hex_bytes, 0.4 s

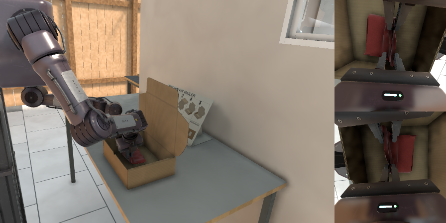R -149 611 1013, -8 93 36, 84 -13 52, 7. L -193 610 1083, 19 98 -6, -84 13 -53, 22. Base. Camera 1461, 2 34 94, 100 -6 0

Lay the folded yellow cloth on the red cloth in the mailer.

8057D47F581A80580BC868018327F87F27FF7FEC82800800800
